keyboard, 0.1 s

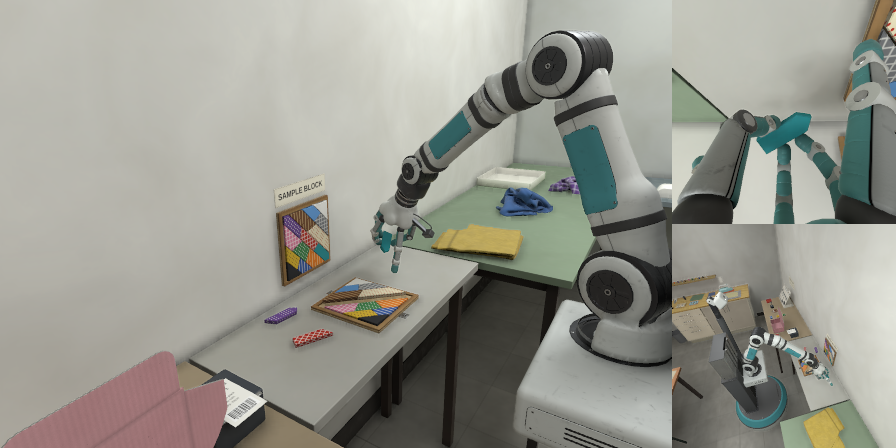R 124 442 1158, -27 86 43, -94 -34 10, 28, tips 0 -21 147, 105 -34 136, 13 18 147, -13 18 147, -104 -34 137. Base. Camera 542, -1 32 95, 100 4 0

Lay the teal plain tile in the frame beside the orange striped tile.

> s15 i3 q8 l3 x15
